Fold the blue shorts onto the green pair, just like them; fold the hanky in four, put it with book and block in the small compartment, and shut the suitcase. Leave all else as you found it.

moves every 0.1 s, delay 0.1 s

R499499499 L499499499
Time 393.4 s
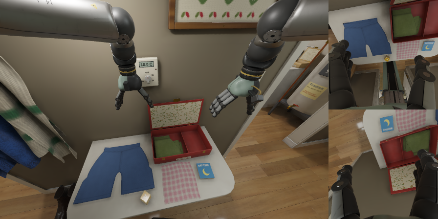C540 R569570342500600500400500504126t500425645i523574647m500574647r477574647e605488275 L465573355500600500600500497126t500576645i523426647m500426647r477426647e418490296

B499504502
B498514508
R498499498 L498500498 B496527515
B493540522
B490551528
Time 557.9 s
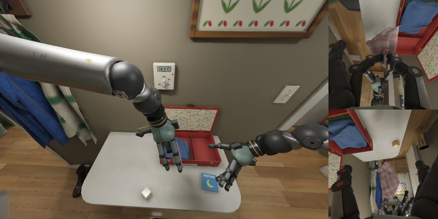C539 R556619313429571503490495401126t500424645i523601631m500574647r477602629e646550246 L508593315534594499503500600001t500513644i523422645m500494644r477411640e411506306

R498480499e500480503 L499480499e500481501
R498479499e500480503 L499480499e500481501
R499480499e500479502 L498480499e500481501
R499480499e500479502 L498480498e500481501
R499478499e500479502 L499479498e501480501
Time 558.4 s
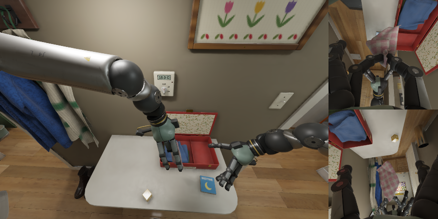C539 R556618313429571503490495401126t500424645i523601631m500574647r477602629e646550246 L508592315534594499503500600001t500513644i523422645m500494644r477411640e410505306

R499481498e500479503 L499481499e501480502
R499488499e500481504 L499488499e502485503
R499495499 L499495499
hold
hold
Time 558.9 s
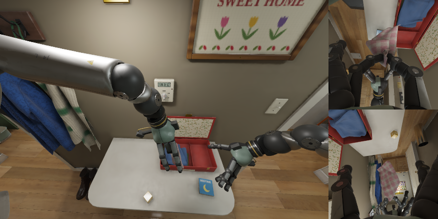C539 R556620313429571503490495401126t500424645i523601631m500574647r477602629e646550247 L508594315534594499503500600001t500513644i523422645m500494644r477411640e411506307

hold
hold
hold
Ri500499500r500498502
Ri500492506r500491508
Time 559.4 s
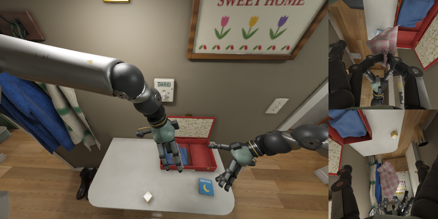C539 R556620313429571503490495401126t500424645i523601631m500574647r477602629e646550247 L508594315534594499503500600001t500513644i523422645m500494644r477411640e411506307

Ri500484511r500480513
Ri500480511r500475515
Ri500486507r500480510
hold
Ri500496501
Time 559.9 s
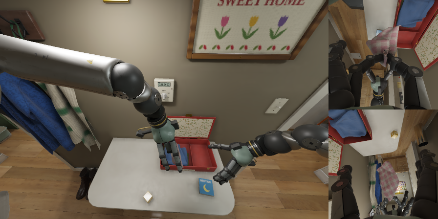C539 R556620313429571503490495401126t500424645i523577646m500574647r477576646e646550247 L508594315534594499503500600001t500513644i523422645m500494644r477411640e411506307

hold
hold
R497501499500500503500t500501500i500499500m500499500r500499500 L498499499500504500500
R495504500501500506500t500503501i500499500r500498501 L497498500500507500500
R495505500501499507500t500507503i500497501m500497501r500496502 L497497501500508500500
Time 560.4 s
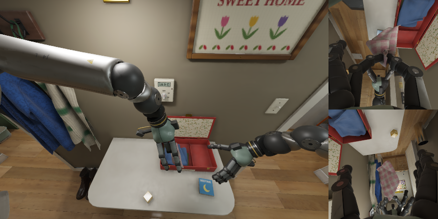C539 R556620313427568503491494401126t500425645i523573647m500573647r477573647e646550247 L508594315534594498506500600001t500513644i523422645m500494644r477411640e411506307

R494506500501499508500t500502500i500498500m500498500r500497500 L497496501500509500500
R493506500502500508500i500501500m500499500r500500499 L497496501500509500500
R494506500502500509500t500503500i500499500m500499500r500499500 L497497501500510500500
R494506499502500509500t500500499i500499499m500499499r500499499 L497497501500510500500
R493507499502500510500t500503499i500496499m500496499r500496499 L497496502500511500500
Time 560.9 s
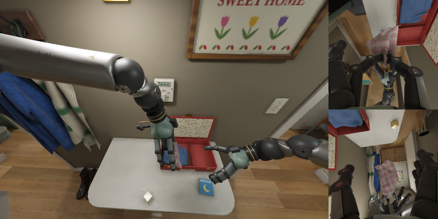C539 R553624314417556504492495400124t500430646i523571647m500571647r477571647e646552246 L507592316533594492523500597001t500513644i523422645m500494644r477411640e410506307

R492507500502499510500i500497499r500496499 L497496502500512500500
R492507500502499511500t500503499i500496500m500495500r500496500 L497496502500512499500
R492507500502500511500t500503500i500495500m500496500r500497500e498509510 L497497502500512500500
R491507500502500511500t500503500i500495500m500495500r500496500e498511510 L497496502500513500500
R490507500501500512500t500503500i500496500r500496500e497511514 L497496501500514500500
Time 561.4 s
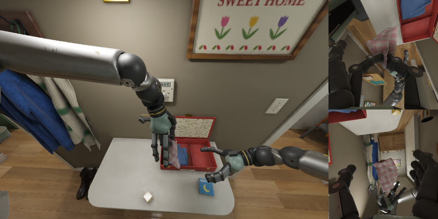C539 R549628314408539504494497400113t500433645i523564647m500564647r477564646e646555250 L506591318530594485544500590001t500513644i523422645m500494644r477411640e411506307

R490506501502500512500t500503500i500496500m500496500r500496500 L497496501500514500500
R490507500502500512500t500503500i500497500m500497500r500497500 L496496502500514500500
R489506500502499512500t500503500i500496500m500496500r500496500 L496495502500514500500e509492498
R488506500502499513500t500503500i500496500r500496500 L496495502501515500500e511491498
R488505501502500513500t500503500i500495500m500496500r500496500 L497495502501515500500e512492499
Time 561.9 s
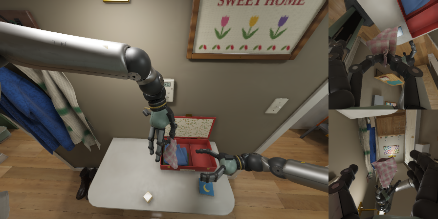C539 R543631315401516504496499400103t500438645i523559647m500558646r477558646e643561258 L504589319525594477567500575001t500513644i523422645m500494644r477411640e415503306

R489505500501500513500t500503499m500496500r500496500 L497496502500515500500e513492499
R488505500501500513500t500503499i500496500m500495500r500496500 L497496502500516500500
R487503500501500513500t500504500i500496500r500496500 L496495502500516500500
R486502500501500513500t500504500i500496500m500496500r500496500 L496495502500516500500
R486502500501500513500t500504500i500496500m500496500r500496500 L496495502500516500500
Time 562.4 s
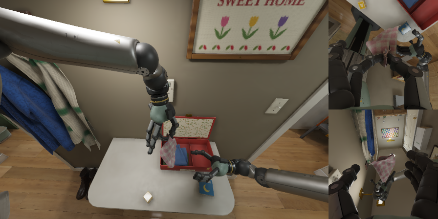C540 R537633315400492503497499400093t500442645i523553647m500553646r477553646e638573266 L503587321518594471585500552001t500513644i523422645m500494644r477411640e421498305

R486501500501500513500t500504500i500496500m500495500r500495500 L497495502500516500500
R486501501501500513500t500504500i500496500 L497495502500516500500
R486501501501500513500t500504500i500496500m500496500r500496500 L497496502500516500500
R486501500501500513500t500504500i500496500m500497500r500497500 L497495502500516500500
R486500500501500512500t500505500i500496500m500496500r500496500 L496495502500516500500
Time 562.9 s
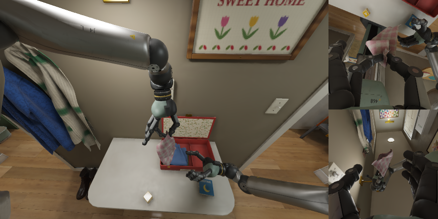C540 R530634316405468502498500400082t500447645i523547646m500547646r477547646e630591269 L502585322508594467597500524001t500513644i523422645m500494644r477411640e430493303

R485499500501500512500t500505500i500496500r500496500 L496496501500515500500
R484499500501500512500t500505500i500496500m500496500r500496500 L497496501500515500500
R485500500500500512500t500504500m500496500r500497500 L497496502500515500500
R486500501500501511500t500504500i500496500m500495500r500496500 L497495502500515500500
R486499501501501511500t500504500 L496495501500514500500
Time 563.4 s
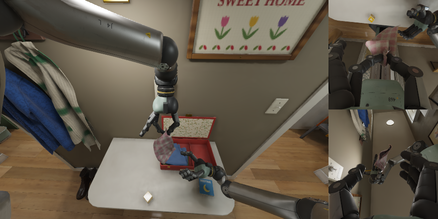C539 R524634317415448502498500400071t500453645i523542646m500542646r477542646e617609266 L500583324499594465600500496001t500512644i523422645m500494644r477411640e440488299

R485498501501500511500t500505500i500496500m500496500r500496500 L496496501501514500500
R485498500500500510500t500505500 L497496501501514500500
R486498500500500510500t500505500i500496500m500497500r500496500 L497496501500513500500
R487498500500500509500t500505500 L497496501500512500500
R487498500500500509500t500503500i500498500r500498500 L497496501500512500500
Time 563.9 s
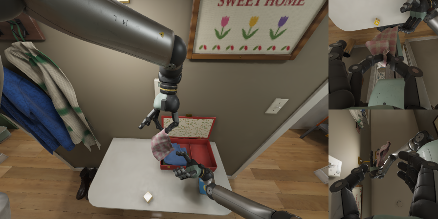C539 R517633318427432502497500400060t500460645i523537647m500537646r477537646e601624260 L499581326490594467596500470001t500512644i523422645m500494644r477411640e449484294

R487497500501500509500t500501500 L497497501500512500500
R487497500501500508500t500503500i500497500m500497500r500497500 L497497501500512500500
R488497500500500507500i500499500m500499500r500499500 L497497500500511500500
R489497500500500507500t500507499i500497500m500497500r500497500 L498497500500510500500
R489497500500500507500t500502500 L498497501500509500500
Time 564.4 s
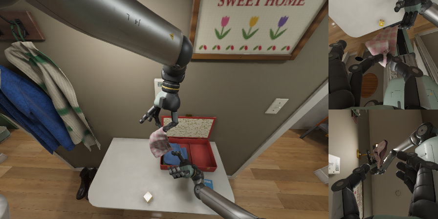C539 R511632318438422501498500400054t500463645i523534647m500535646r477535646e586632256 L498579327483594470587500450001t500512644i523422645m500494644r477411640e456482290

R490496500500501506500t500501500i500499500m500499500r500499500 L497497501500509500500
R491496500500501506500t500505500i500497500m500497500r500497500 L497497500500508500500
R492497499500500505500t500502500i500498500r500498500 L498497499500507500500e505501499
R494498499500500503500t500504500i500497500r500498500 L499498499500505500500
Rt500500501i500499500
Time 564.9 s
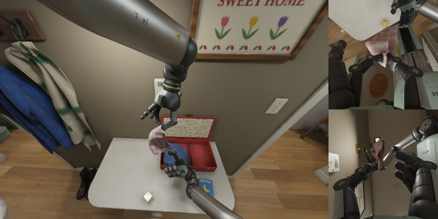C539 R507630319447415502497500400046t500468645i523531647m500532647r477532646e575635254 L497578328479594473578500438001t500512644i523422645m500494644r477411640e460481287

hold
Rt500499500
hold
hold
L498500498
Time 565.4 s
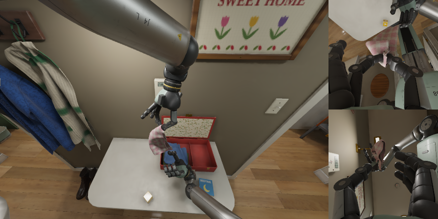C539 R507630319447415502497500400046t500468645i523531647m500531647r477531646e574636253 L497578328478594473578500437001t500512644i523422645m500494644r477411640e461481287

L497500498
hold
hold
hold
hold
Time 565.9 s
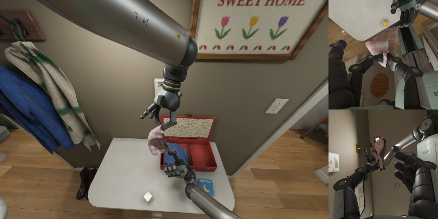C539 R507630319447415502497500400046t500467645i523531647m500531647r477531646e575636254 L497578328478594473578500437001t500512644i523422645m500494644r477411640e460481287

hold
hold
hold
hold
hold
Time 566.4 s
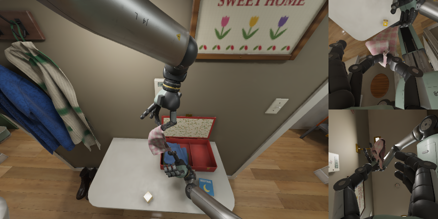C539 R507630319447415502497500400046t500467645i523531647m500531647r477531646e575636254 L497578328478594473578500437001t500512644i523422645m500494644r477411640e460481287

hold
hold
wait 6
R497497500500500502500
R494495500500500504500
R492493500500500505500
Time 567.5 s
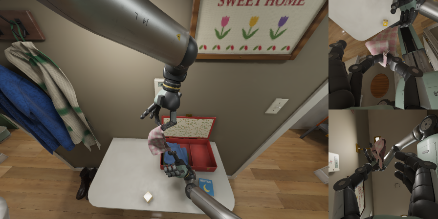C539 R506630319448415502496500400046t500467645i523531647m500531647r477531646e574636253 L497578328478594473578500437001t500512644i523422645m500494644r477411640e460481287

R491493501500500506500
R491492501501500506500
R491491501501500506500m500499500r500499500
R491490501500500506500
R491490500500500505500t500501500i500499500
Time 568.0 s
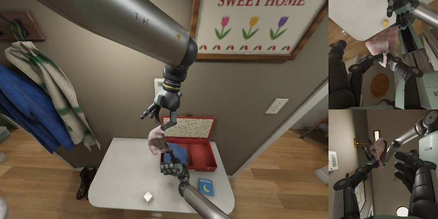C539 R503626320457410501497500400046t500467645i523531647m500531647r477531646e565637253 L497578328478594473578500437001t500512644i523422645m500494644r477411640e460481287

R492489500
R493488500500500502500m500499500r500499500
R494488499t500503500i500498500m500498500
R494489499t500501500i500499500m500499500
R495489499t500503500i500498500m500499500r500499500
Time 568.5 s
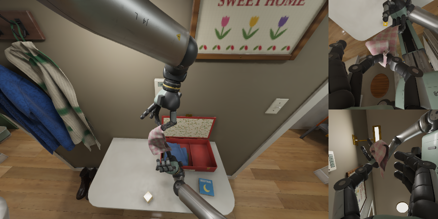C539 R499620320463407502497499400044t500468645i523530647m500530647r477530646e562637253 L497578328478594473578500437001t500512644i523422645m500494644r477411640e460481287

R495489499t500501500i500499500m500499500
R496490499r500499500
R497491499r500499500
R497492499
R498493498
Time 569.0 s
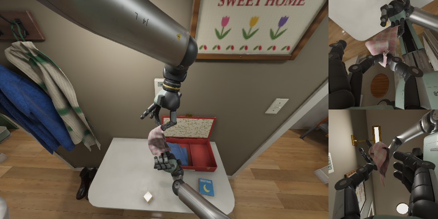C539 R497615320463407502496499400041t500470645i523528647m500529647r477529646e564637254 L497578328478594473578500437001t500512644i523422645m500494644r477411640e460481287

R499495499
hold
hold
Rt500504500i500496500m500497500r500497500
Rt500505500i500495500m500495500r500496500
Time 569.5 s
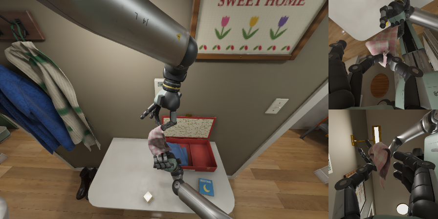C539 R496613320463407502497499400041t500470645i523528647m500528647r477528646e565636255 L497578328478594473578500437001t500512644i523422645m500494644r477411640e460481287

Rm500495500r500496500
Ri500499500m500499500r500499500
Rt500505499i500497500m500498500r500498500
Rt500501500i500499500m500499500
Rt500503499i500498500m500498500
Rt500501500m500499500
Rt500504500i500495500m500496500r500496500
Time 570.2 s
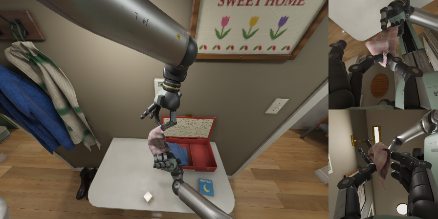C539 R496613320463407502497499400028t500477644i523522647m500523646r477524646e565636255 L497578328478594473578500437001t500512644i523422645m500494644r477411640e460481287

Ri500496500m500495500
Rm500496500r500496500
Rm500499500r500499500
Rt500505498i500497499m500498499r500498499
Rt500508498i500495499m500497499r500497499
Rm500497499r500497499
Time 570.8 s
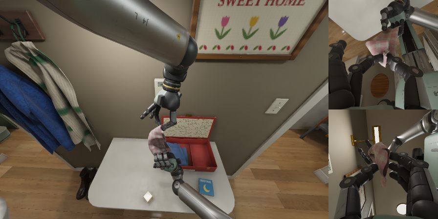C539 R496613320463407502497499400020t500481644i523518646m500518646r477519646e565636255 L497578328478594473578500437001t500512644i523422645m500494644r477411640e460481287

Rm500497500r500497500
Rt500504499i500497500m500497500r500497500
Rm500497500r500497500
Rt500503500i500497500
Rt500503500m500498500r500498500
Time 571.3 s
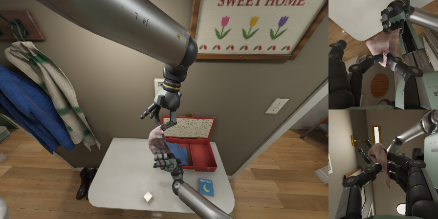C539 R496613320463407502497499400007t500489642i523512646m500513646r477515645e565636255 L497578328478594473578500437001t500512644i523422645m500494644r477411640e460481287

Ri500498500m500498500r500498500
Rt500503500i500498500m500497500r500497500
Rt500503499i500497499
Rm500497499r500497499
Rt500503499i500498499
Rr500498500
Ri500499500
hold
Ri500499500
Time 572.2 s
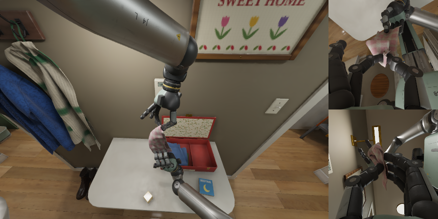C539 R496613320463407502497499400000t500493642i523507645m500511646r477509645e565636255 L497578328478594473578500437001t500512644i523422645m500494644r477411640e460481287

Rm500497499
hold
hold
R500500498
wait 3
R502498499501500497500 L496501498500497500500
R505497499500500494500 L492503498500494500500
R507497499500500493500 L490504499500492500500e487506513
R507498499500500493500 L490504499500492500500e486507514
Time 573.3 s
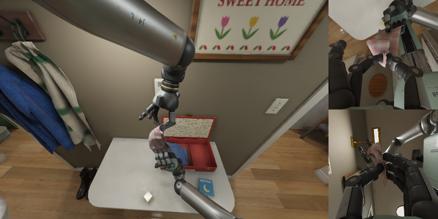C539 R497613320459409501497500400000t500493642i523507645m500511646r477509645e570636256 L495579327480594472581500441001t500512644i523422645m500494644r477411640e458481288

R507497499500500493500 L490505498499491501500
R507497498500500492500 L489505498499491501500
R507497498500500491500 L489506498499490500500
R508497498499500491500e530484515 L489506498500490500500
R508497499499500491500e530482515 L488506498500489501500
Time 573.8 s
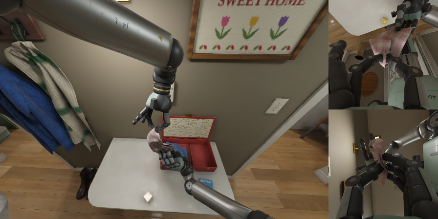C539 R501612320446416502497500400000t500493642i523507645m500511646r477509645e587630261 L490582327484593467590500455001t500512644i523422645m500494644r477411640e450484293

R508497499500500490500 L488507498499489501500
R508497498500500490500 L489508498499488500500
R508497498500500489500 L490508498499488500500
R508497498500500489500 L491508497499488500500
R509497498500500488500 L491508497499487500500
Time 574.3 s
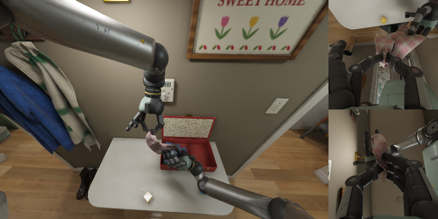C540 R505611320432427503496500400000t500493642i523507645m500511646r477509645e604619269 L485586326491593463597500475001t500512644i523422645m500494644r477411640e439487298

R508497498499499488500 L493509497499486500500
R508497499499499488500 L494510497498486500500
R508497498500500488500 L495510497498486500500
R508497498500500488500 L497510498499486500500
R507497498500500487500 L498511497499485500500
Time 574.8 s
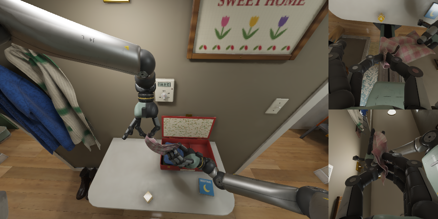C540 R510610320417444503497500400000t500493642i523507645m500511646r477509645e620603272 L482591325500591459600500501001t500512644i523422645m500494644r477411640e428493302

R507497498500500487500 L498512496498485499500
R508497499500500487500 L499512497498484499500
R507498499499500487500 L500512497498484499500
R507498499499500486500 L501513496498484499500
R506497498500500486500 L501513496498484499500
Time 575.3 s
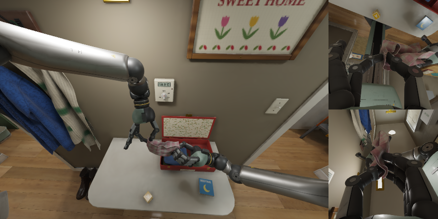C540 R514610319406465503496500400000t500493642i523507645m500511646r477509645e631587272 L482598324513590458596500529001t500512644i523422645m500494644r477411640e416503306

R506497498500500486500 L501513497499484499500
R506497498499499487500 L501514496499484498500
R505497499499499487500 L501514496498484498500
R504497499500500486500 L501514497498484499500
R504498498500500486500 L502514497498485499500
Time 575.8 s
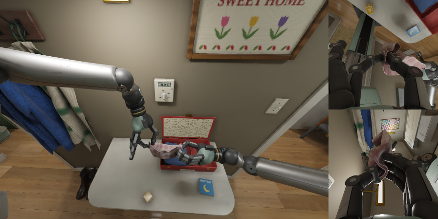C539 R517609319401489503497500400000t500493642i523507645m500511646r477509645e638573268 L483605323527588461583499556001t500513644i523422645m500494644r477411640e404513308

R504498498499500487500 L503513496498485498500
R504498499499500488500 L503513496499485498500
R503497499500500488500 L502512497499486498500e488515498
R502497499500500488500 L503512497499486498500e487513497
R502498499499500488500 L503512497499486498500e488514497
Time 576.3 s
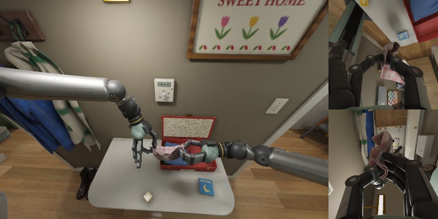C540 R520609319401513504496500400000t500493642i523507645m500511646r477509645e641565264 L486613322539586467564500577001t500513644i523422645m500494644r477411640e395523307

R502499499499500488500 L504512496499486498500
R502499499500500488500 L505512497499487498500
R501499499500499489500e499490506 L505512497499488498500
R501499499499499490500 L505511497499488497500
R501499499499500490500 L505511496499488497500
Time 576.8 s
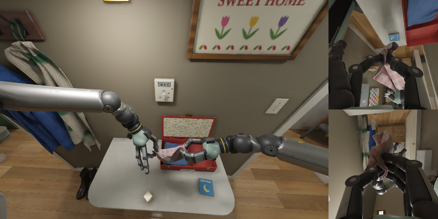C539 R521610319406534503497500400000t500493642i523507645m500511646r477509645e642559264 L489620321549584477543500590001t500513644i523422645m500494644r477411640e389530305

R501499499500500490500 L505510497500488498500
R500499498500500490500 L505509497500489498500
R500499498499500491500 L506509497500490498500
R500500499499500491500 L506509497500490498500
R500500499500500492500 L505509497500491498500
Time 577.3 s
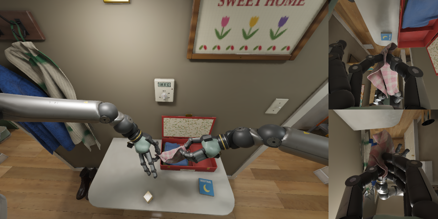C539 R522610319414550503497500400000t500493642i523507645m500511646r477509645e641556267 L492626320557581487523500597001t500513644i523422645m500494644r477411640e386537304

R500500499500500492500 L504508497500491498500
R500499499500500493500 L505507497500492498500
R499499499500500493500 L505507498500492498500
R500500498500500494500 L504506498499493498500
L502503498
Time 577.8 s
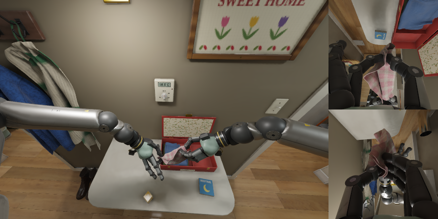C539 R523610319422562503497500400000t500493642i523507645m500511646r477509645e639553271 L495630320561579496507499600001t500513644i523422645m500494644r477411640e384543304

R500499499500500499500
hold
hold
R499500499
hold
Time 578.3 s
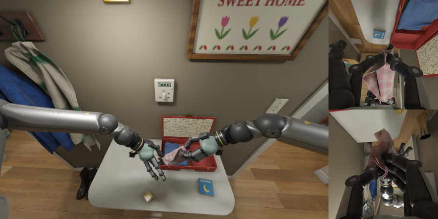C539 R523611319423564503497500400000t500493642i523507645m500511646r477509645e639552272 L496631320562579498504500600001t500513644i523422645m500494644r477411640e384544304

hold
L500500500
hold
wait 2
Lt500491496i500497499m500511495r500499499
R499499498500500499500 Lt500498498i500489495m500501499r500494495
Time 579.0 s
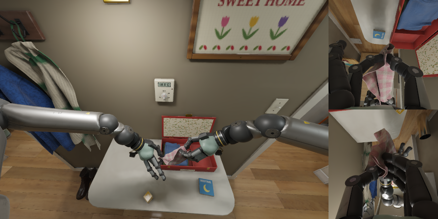C539 R523611319423564503497500400000t500493642i523507645m500511646r477509645e639552272 L496631320562579498504500600001t500513644i523422645m500494644r477411640e384544304

Lt500507500i500480488m500489502r500489492
R499499499500500498500 L499499499t500510501i500482488m500485503r500487490
R500499500500500497500 Lt500510502i500487491m500485503
R499498500500500497500e497493507 L499499499t500506501i500492493m500492501
R499499499500500497500 L498499499m500497500e500496500
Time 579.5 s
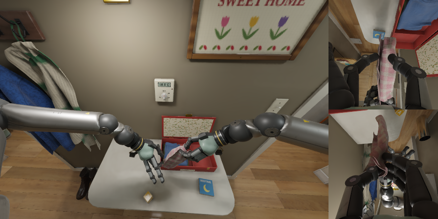C539 R523611319425567502497500400000t500493642i523507645m500511646r477509645e638551274 L496631320562579498504500600021t500520645i523402633m500482646r477399631e384544304

R499499499500500496500
R500500499499500495500 L497500498t500502500m500498500
R501500500500500494500 L495500499i500499500
R502500500500500491500 L493499499t500503500m500497500
R502501500499500489500 L490499499t500502500m500499500
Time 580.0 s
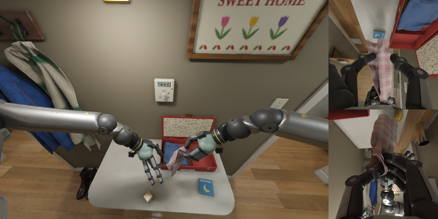C539 R523611320431572502497500400000t500493642i523507645m500511646r477509645e636548277 L494631320562579498504500600029t500524645i523397629m500477647r477398629e383543303

R503502500499500487500 L488499499t500503500m500497500
R504503501500500486500 L486499499t500502500m500499500
R504503501500500486500 L485498499t500503500m500497500
R505503500499500486500 L484498499t500502500m500499500
R505503500499500487500 L485499499t500503500m500497500
